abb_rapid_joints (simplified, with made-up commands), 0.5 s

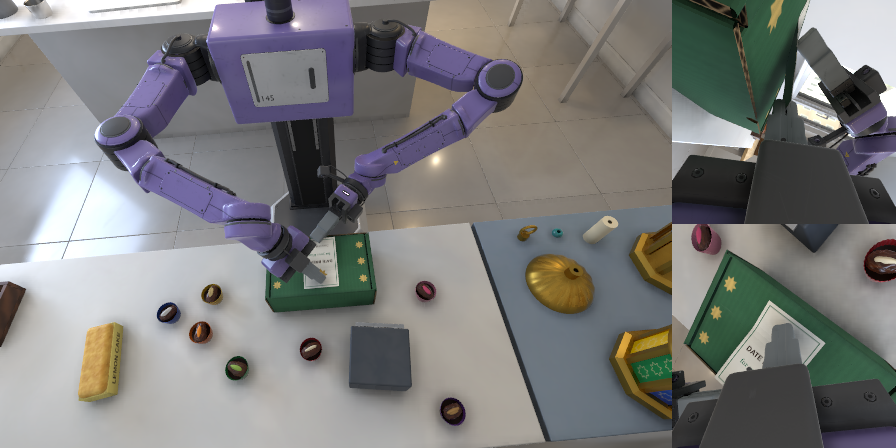R joints 90 21 88 77 -61 -67 29, 595 45 112, 16 51 -85, 70 -66 -26, 0. L joints 92 58 60 130 -44 40 23, 499 49 115, 73 -66 -18, 24 0 97, 0. Torso joints 683. Base. Camera 885 91 777, -53 0 -85, 7 100 -4
T_ROB_R: MoveAbsJ [90.0,21.0,88.2,77.3,-61.1,-67.4,29.1], v10, fine, tool0;
T_ROB_R: g_MoveTo 0.0;
T_ROB_L: MoveAbsJ [91.7,57.6,59.5,130.2,-44.2,40.2,23.4], v10, fine, tool0;
T_ROB_L: g_MoveTo 0.1;
Set_torso [683.4];
Set_base [0.0,0.0,0.0];

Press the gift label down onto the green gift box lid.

T_ROB_R: MoveAbsJ [89.8,20.9,88.1,77.1,-61.2,-67.4,29.0], v10, fine, tool0;
T_ROB_L: MoveAbsJ [92.0,58.3,59.2,131.1,-43.7,40.1,23.2], v10, fine, tool0;
T_ROB_L: g_MoveTo 12.1;
Set_base [-0.1,0.0,0.0];
